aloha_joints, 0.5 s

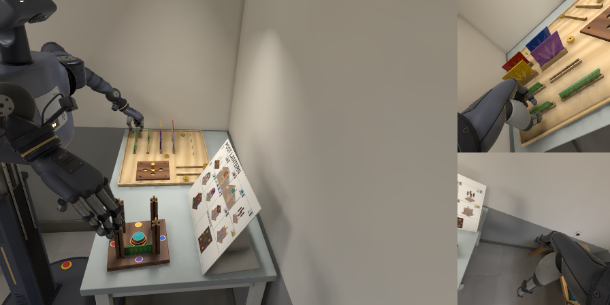R joints 93 95 -62 126 82 -90 45, 399 -420 417, 0 0 -100, 97 -26 0, 96, tips 15 -12 123, 21 106 124, 4 106 125, -13 107 122, -28 104 102. L joints 89 128 -131 100 116 -15 -44, 182 619 52, 0 0 -100, -98 -20 0, 10, tips 15 -29 124, 15 -64 125, 7 -44 74, -9 -40 65, -22 -39 59. Torso joints 765. Base. Camera 614 -836 817, 5 87 -50, 99 1 11
[1.557, 2.234, -2.293, 1.737, 2.023, -0.261, -0.772, 0.10, 0.015, -0.029, 0.124, 0.015, -0.064, 0.125, 0.007, -0.044, 0.074, -0.009, -0.040, 0.065, -0.022, -0.039, 0.059, 1.631, 1.658, -1.077, 2.206, 1.433, -1.565, 0.779, 1.00, 0.015, -0.012, 0.123, 0.021, 0.106, 0.124, 0.004, 0.106, 0.125, -0.013, 0.107, 0.122, -0.028, 0.104, 0.102, 0.765, 0.000, 0.000, 0.000]

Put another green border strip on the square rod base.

[1.604, 2.223, -2.348, 1.709, 2.019, -0.248, -0.789, 0.02, 0.015, -0.033, 0.123, 0.015, -0.059, 0.124, 0.006, -0.044, 0.073, -0.010, -0.040, 0.064, -0.021, -0.039, 0.059, 1.631, 1.658, -1.077, 2.206, 1.433, -1.565, 0.779, 1.00, 0.015, -0.012, 0.123, 0.021, 0.106, 0.124, 0.004, 0.106, 0.125, -0.013, 0.107, 0.122, -0.028, 0.104, 0.102, 0.765, 0.000, 0.000, 0.000]
